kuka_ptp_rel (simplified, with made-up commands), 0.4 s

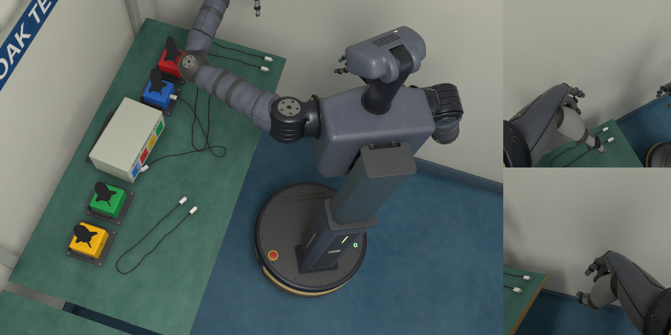R joints 7 30 -41 132 -5 -75 97, 452 -79 143, 32 56 -76, 87 -50 -1, 23, tips 15 21 125, 15 73 125, 6 44 74, -10 40 66, -21 40 59. L joints 80 50 -62 85 99 -73 9, 597 204 352, -21 -31 -93, -86 51 3, 72, tips 15 12 123, 15 -105 124, 6 -44 75, -10 -40 66, -21 -39 60. Torso joints 761. Base. Camera -563 477 1635, 39 -10 -91, -14 -99 5

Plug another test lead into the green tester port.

R: PTP_REL {A1 -0.09, A2 0.02, A3 -0.03, A4 -0.11, A5 -0.08, A6 0.18, A7 0.05}
L: PTP_REL {A1 -16.09, A2 -5.91, A3 8.65, A4 -7.71, A5 -0.58, A6 6.06, A7 -8.36}
L: GRIP(71.6)
SET_torso({t1 0.9})
